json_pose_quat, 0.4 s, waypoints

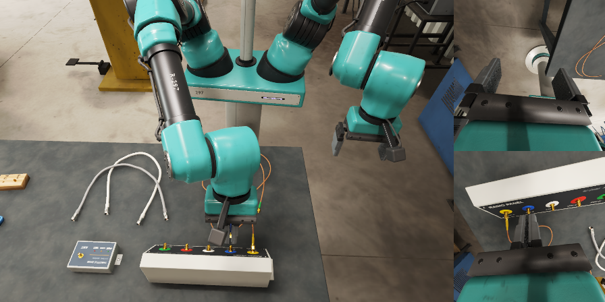R 785 45 96, 30 2 -95, 10 -99 1, 3. L 566 314 149, 0 0 -100, 0 -100 0, 94. Camera 1048 82 633, -67 -10 -74, -14 99 -1
{"right": {"position": [0.785, 0.045, 0.096], "rotation": [0.005, -0.987, -0.050, -0.150], "gripper": 0.003}, "left": {"position": [0.566, 0.314, 0.149], "rotation": [0.000, -1.000, 0.000, 0.000], "gripper": 0.094}}

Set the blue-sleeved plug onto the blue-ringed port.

{"right": {"position": [0.788, 0.046, 0.093], "rotation": [0.005, -0.987, -0.050, -0.151], "gripper": 0.000}}
